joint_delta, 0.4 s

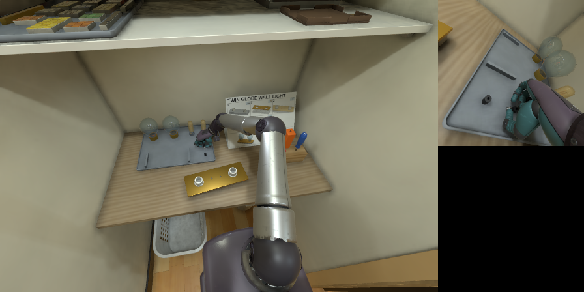R joints 15 75 38 56 0 47 -84, 682 132 853, 0 0 -100, 21 98 0, 8, tips 18 30 107, 18 64 108, 6 43 74, -10 41 66, -22 39 60. Torso joints 729. Base. Camera 21 142 1613, 65 -10 -75, -15 -99 0

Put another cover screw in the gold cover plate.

R500500500500500500500493t500505500i501493500m500500500r500500500l501501499
